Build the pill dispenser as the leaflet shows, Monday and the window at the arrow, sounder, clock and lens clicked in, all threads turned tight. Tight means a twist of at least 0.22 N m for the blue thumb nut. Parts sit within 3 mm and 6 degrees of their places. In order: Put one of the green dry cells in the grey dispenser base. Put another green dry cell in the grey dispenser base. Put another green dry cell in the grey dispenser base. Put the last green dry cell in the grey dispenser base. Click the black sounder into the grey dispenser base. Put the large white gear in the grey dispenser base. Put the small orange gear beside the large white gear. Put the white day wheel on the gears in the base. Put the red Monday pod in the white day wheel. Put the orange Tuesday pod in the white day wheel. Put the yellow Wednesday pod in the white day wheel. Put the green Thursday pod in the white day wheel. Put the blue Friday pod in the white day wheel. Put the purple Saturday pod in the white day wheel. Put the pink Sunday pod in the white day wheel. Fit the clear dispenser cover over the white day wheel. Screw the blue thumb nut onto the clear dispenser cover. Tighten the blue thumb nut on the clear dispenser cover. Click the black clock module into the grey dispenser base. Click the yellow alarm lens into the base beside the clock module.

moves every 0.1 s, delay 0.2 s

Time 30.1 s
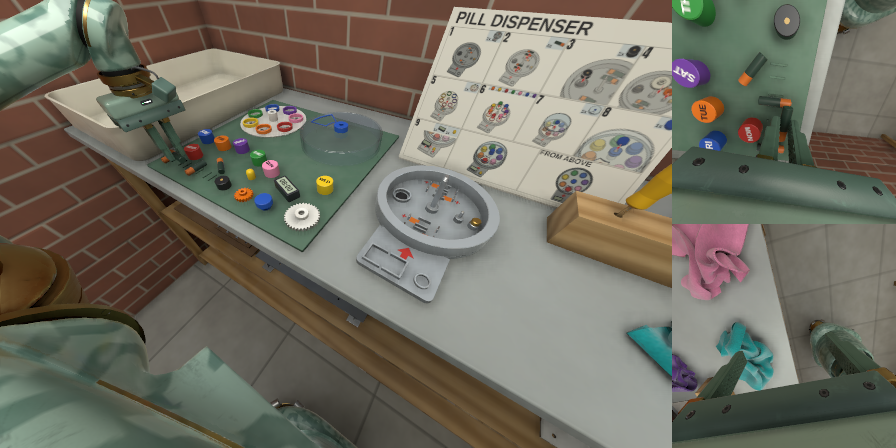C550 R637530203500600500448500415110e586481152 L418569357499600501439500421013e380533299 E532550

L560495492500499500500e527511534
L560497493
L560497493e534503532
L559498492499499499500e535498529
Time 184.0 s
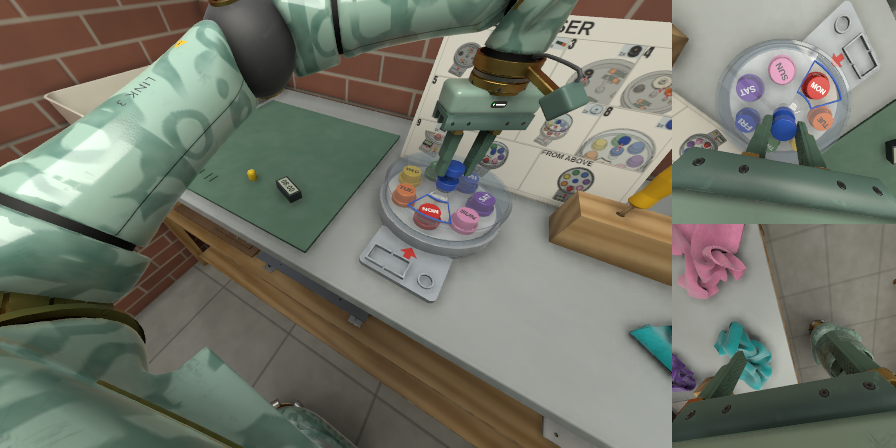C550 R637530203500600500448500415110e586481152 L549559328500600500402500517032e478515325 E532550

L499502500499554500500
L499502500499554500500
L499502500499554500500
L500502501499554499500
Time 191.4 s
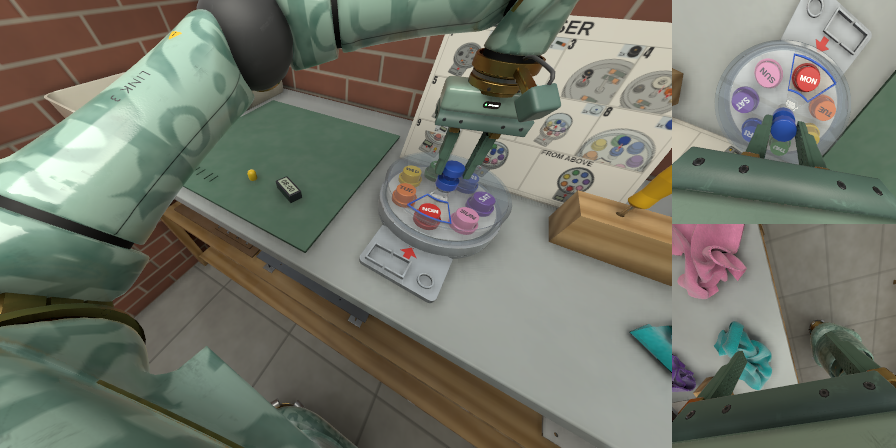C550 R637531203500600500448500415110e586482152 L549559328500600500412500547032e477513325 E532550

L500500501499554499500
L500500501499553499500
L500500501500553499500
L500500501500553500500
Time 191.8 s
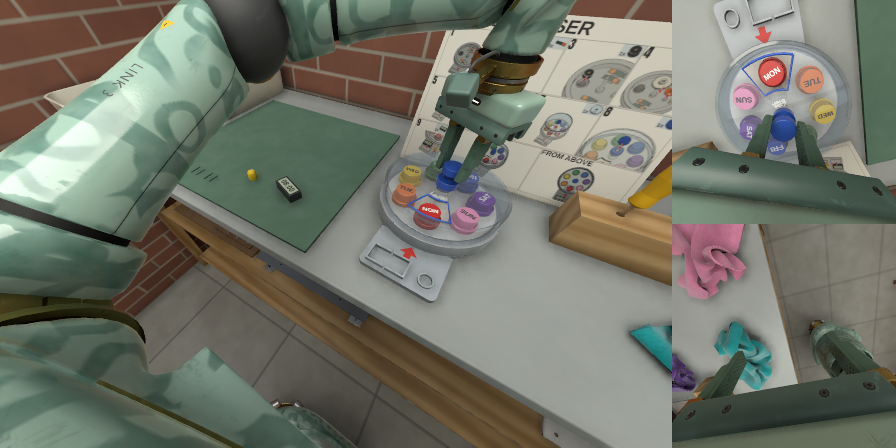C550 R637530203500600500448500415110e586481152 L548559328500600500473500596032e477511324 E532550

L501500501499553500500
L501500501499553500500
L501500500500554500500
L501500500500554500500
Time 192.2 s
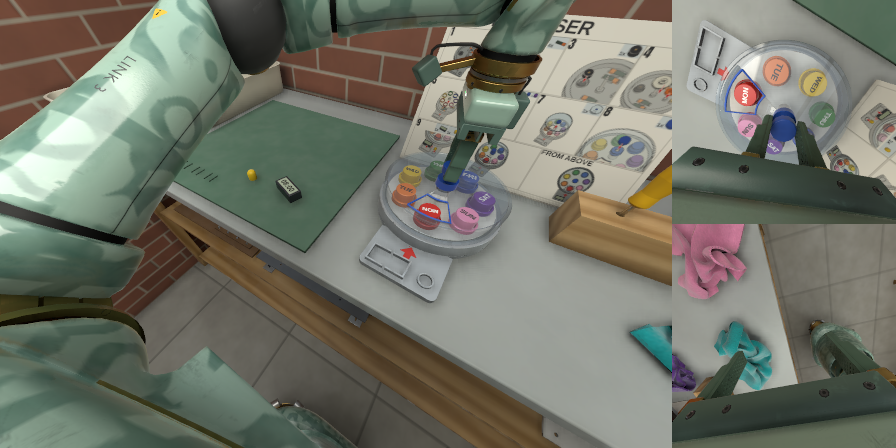C550 R637530203500600500448500415110e586481152 L548559329500600500550500587032e477509323 E532550

L501500500499553500500
L501500500499553500500
L501500500500553500500
L501499499500553500500
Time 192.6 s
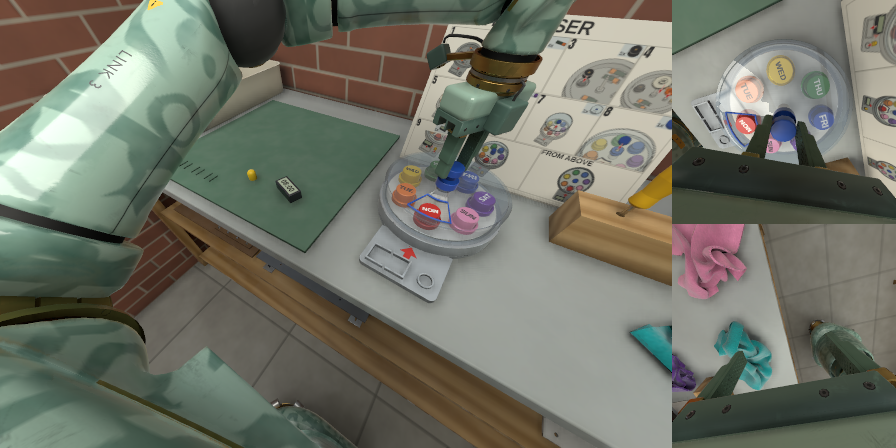C550 R637530203500600500448500415110e586481152 L549559329500600500597500524032e477507322 E532550

L501499499500550500500
L501499499500531500500
L500499500500511500500
hold
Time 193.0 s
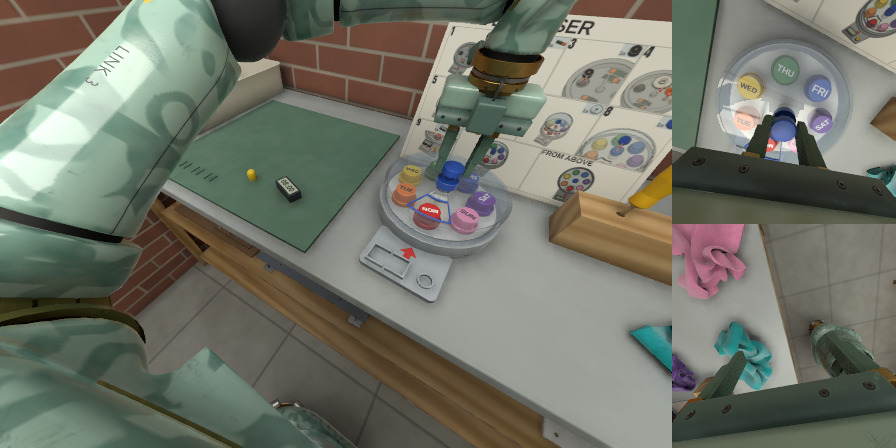C550 R637530203500600500448500415110e586481152 L549559329500600500588500452032e478506321 E532550

hold
L500499500500500500512
hold
hold
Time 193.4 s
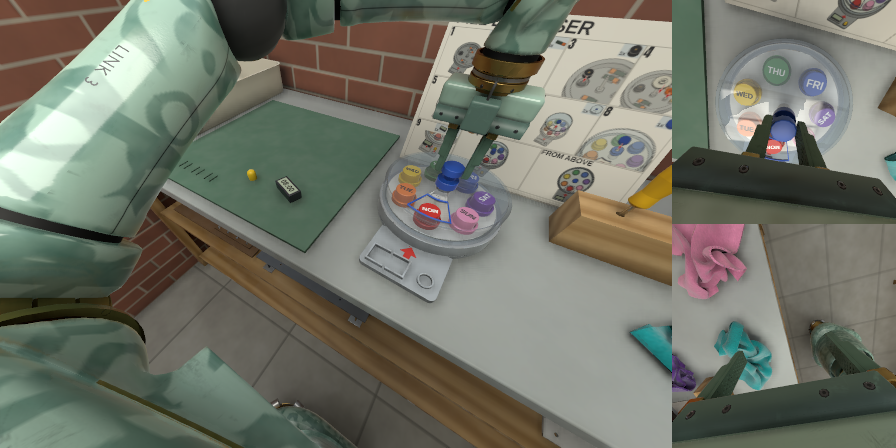C550 R637530203500600500448500415110e586481152 L549559329500600500586500448032e478506321 E532550

hold
L499499499500496500500
L499499499500477500500
L499500500500458500500
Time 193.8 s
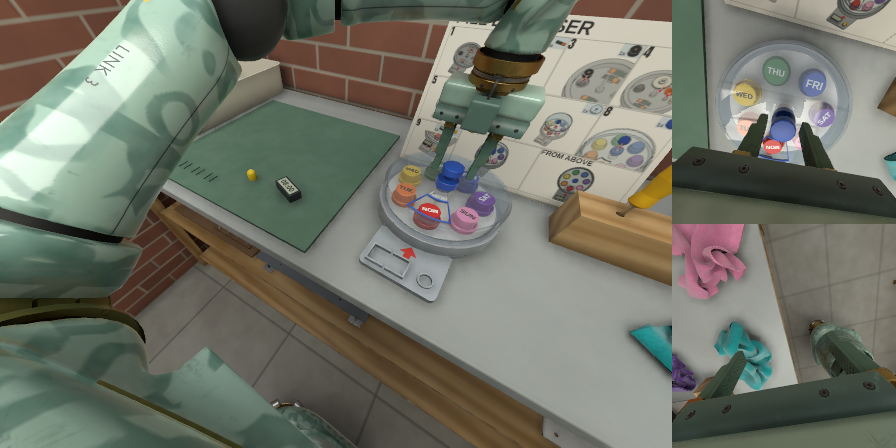C550 R637530203500600500448500415110e586481152 L549559329500600500587500450044e478506321 E532550

L498500500500449500500e498507504
L498499500500447500500
L499499500501446500500
L499500499501447500500
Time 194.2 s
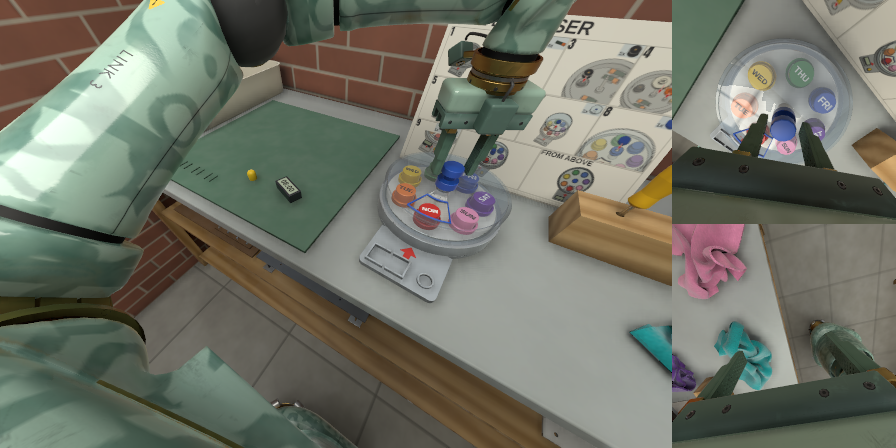C550 R637531203500600500448500415110e586482152 L549559329500600500600500508044e478507322 E532550

L499500498501447500500
L499499498500447500500
L499499499500447500500
L499500499500447500500
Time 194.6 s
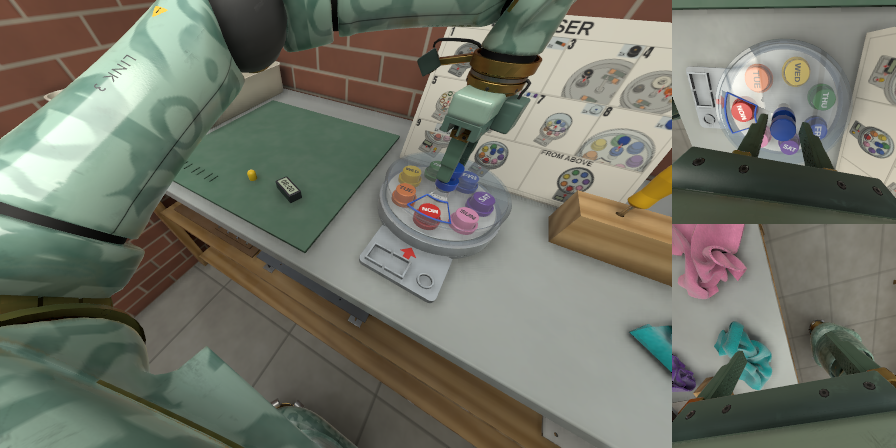C550 R637531203500600500448500415110e586482152 L549559329500600500555500584044e477509323 E532550

L499500498500447500500
L499499499501446500500
L500499499501446500500
L500499498500447500500
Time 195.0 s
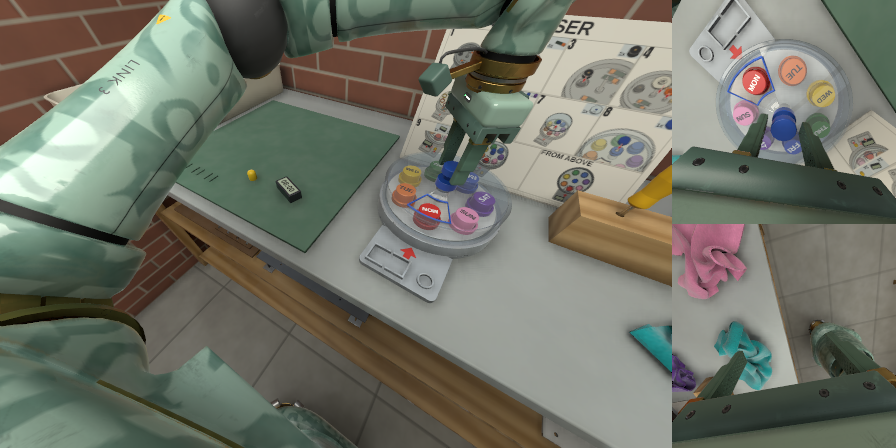C550 R637531203500600500448500415110e586482152 L548559329500600500488500599044e477510324 E532550

L500500499500447500500e502510503
L500500499500447500500
L501500499500447500500
L501499499500447501500
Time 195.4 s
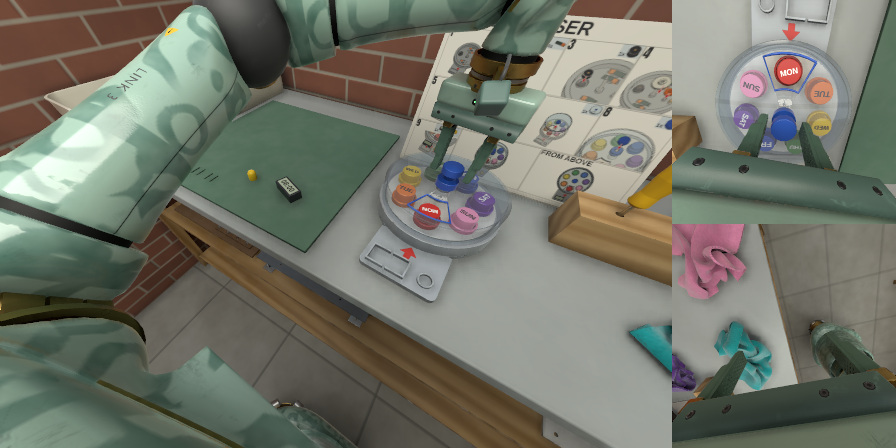C550 R637531203500600500448500415110e586482152 L549559328500600500414500551044e477514325 E532550

L501499500500447501500
L501500500501447500500
L500500499501447500500
L500499500500447500500
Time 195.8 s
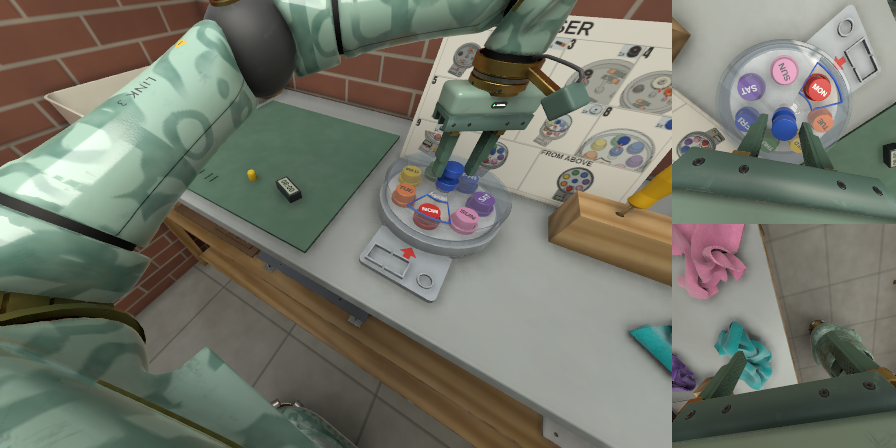C550 R637531203500600500448500415110e586482152 L549559328500600500404500474044e478516325 E532550

L500499500500446500500
L500500500500446501500
L500500500500447501500
L500500500500451500500
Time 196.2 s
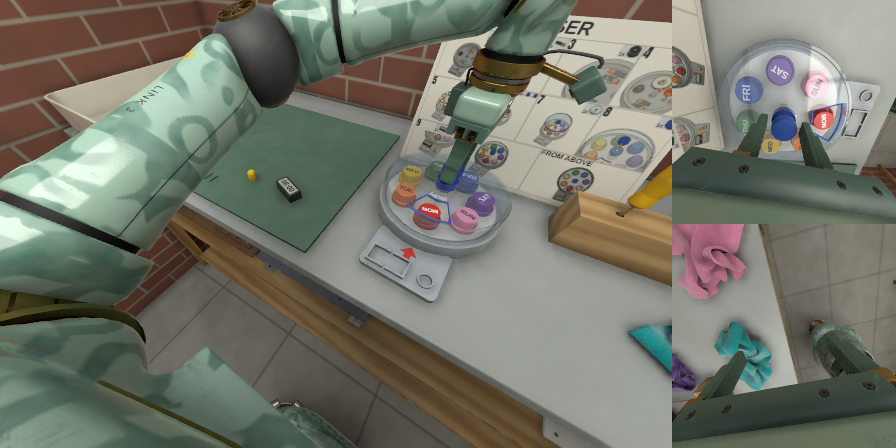C550 R637531203500600500448500415110e586482152 L549559328500600500453500412044e479519326 E532550

L500500500500469500500
hold
hold
hold
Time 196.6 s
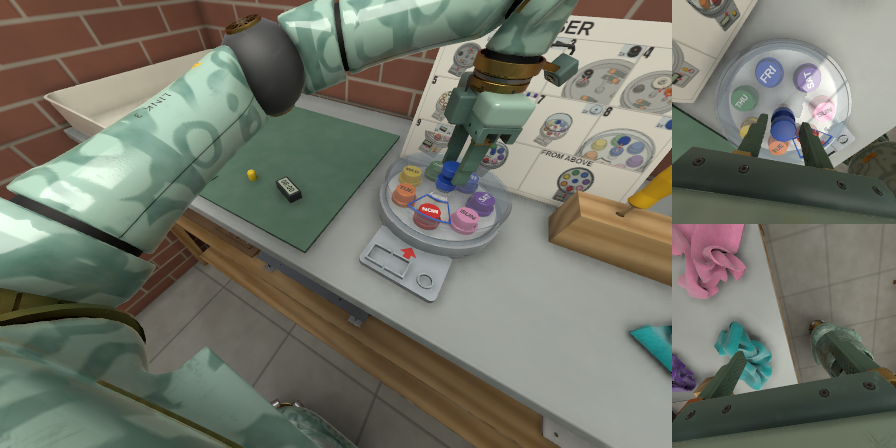C550 R637531203500600500448500415110e586482152 L550559329500600500498500400044e480521326 E532550

L499499500500500500485
hold
hold
hold
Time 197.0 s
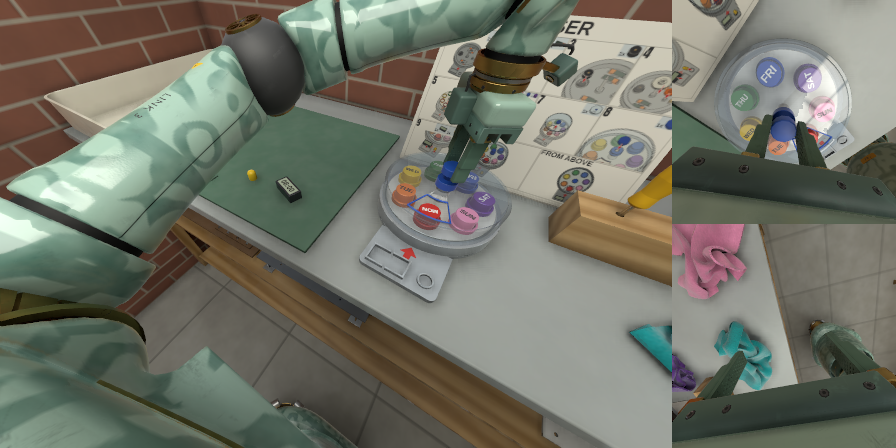C550 R637531203500600500448500415110e586482152 L550559329500600500498500400033e480521326 E532550

L500499499500512500495
L499499499500534500500
L499500499500548499500e499495500
L499500499500552499500
L499500499500553500500
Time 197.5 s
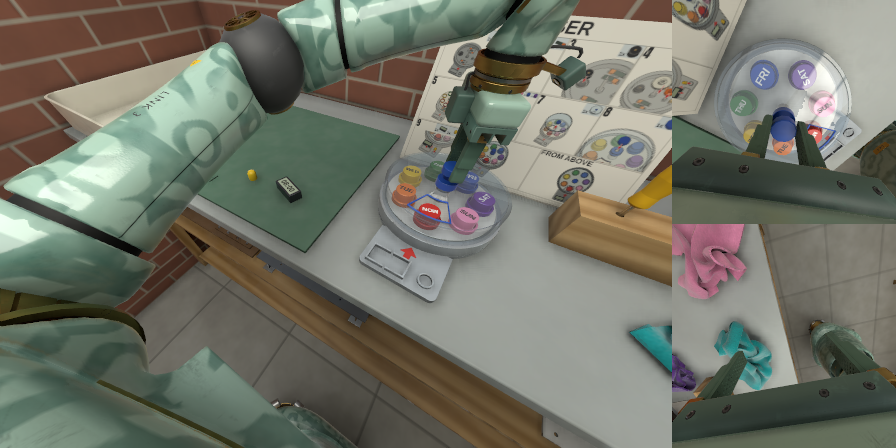C550 R637531203500600500448500415110e586481152 L550559328500600500466500406032e479520326 E532550

L499500499500554500500
L499500500500554500500
L499500500500553500500
L499500500500553499500
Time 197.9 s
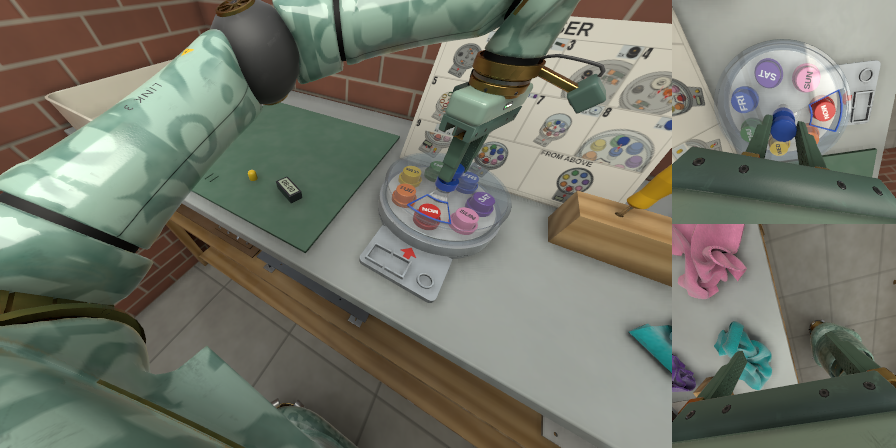C550 R637531203500600500448500415110e586482152 L549559328500600500409500460032e479516325 E532550

L499500500500553499500
L499500501500553499500e498496500
L499500501500554499500
L500500501500554499500
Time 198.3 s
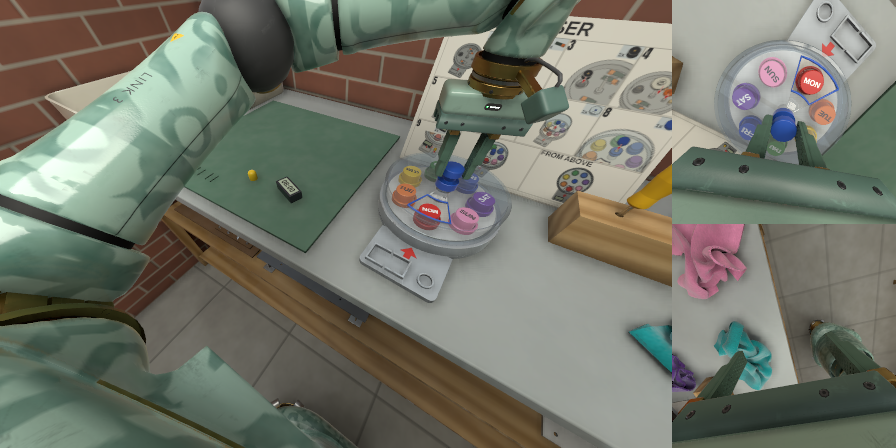C550 R637531203500600500448500415110e586482152 L549559328500600500407500537032e478513325 E532550

L500500501500553499500
L500500501499553499500
L500500501499553499500
L500500501499553499500
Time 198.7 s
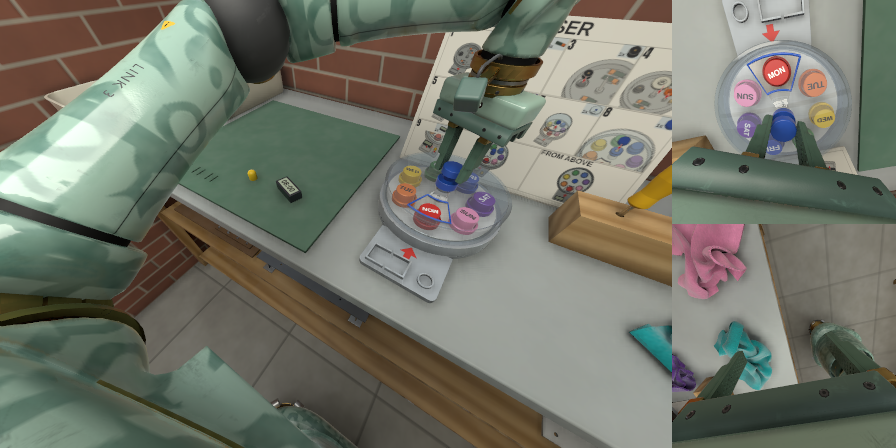C550 R637531203500600500448500415110e586482152 L548559328500600500463499593032e477511324 E532550

L501500501499554500500
L501500501499554500500
L501500501499553500500
L501500500499553500500
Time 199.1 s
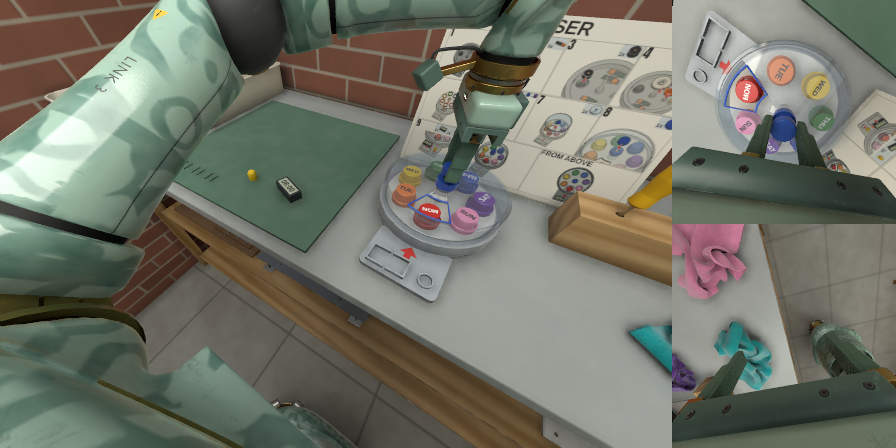C550 R637531203500600500448500415110e586482152 L548559329500600500542500591032e477509323 E532550

L501500500499553500500
L501500500499553500500
L501500500500553500500
L501499499500554500500
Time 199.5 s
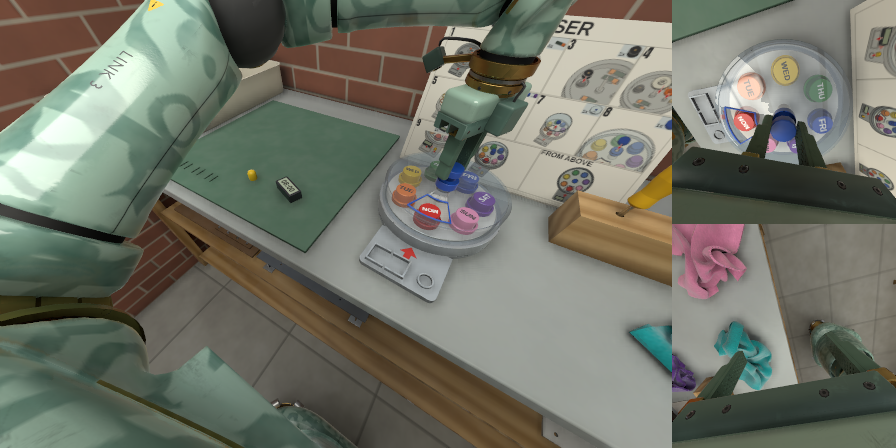C550 R637531203500600500448500415110e586482152 L549559329500600500594500533032e477507322 E532550

L501499499500554500500
L501499499500541500500
L500499499500520500500
hold
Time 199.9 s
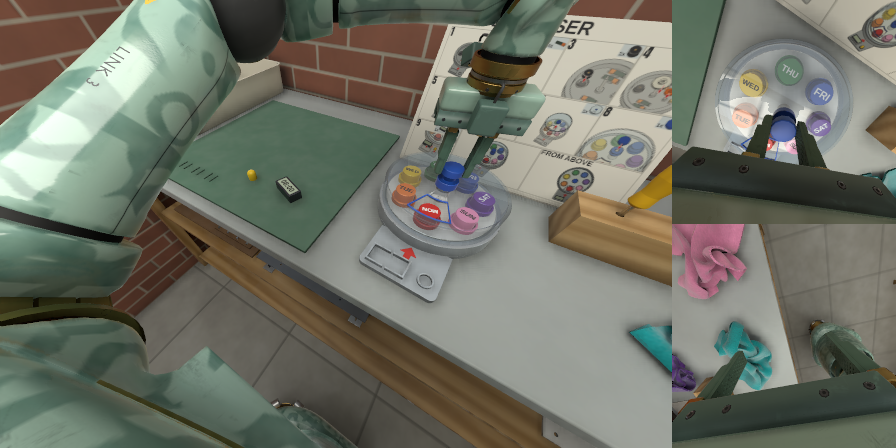C550 R637531203500600500448500415110e586482152 L549559329500600500590500457032e478506321 E532550

hold
L500499500500500500512
hold
hold
